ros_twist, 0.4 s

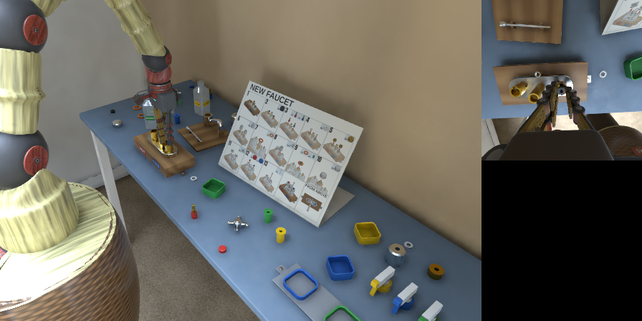R 504 276 101, 0 -1 -100, -5 -100 1, 15. Base. Camera -27 -720 809, 53 62 -59, 76 -65 0

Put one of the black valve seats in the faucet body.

twist: {linear: {x: 0.001, y: 0.000, z: -0.002}, angular: {x: 0.01, y: -0.01, z: 0.00}}
gripper: {position: 0.030}
cmd_vel: {linear: {x: 0.000, y: 0.000}, angular: {z: 0.000}}
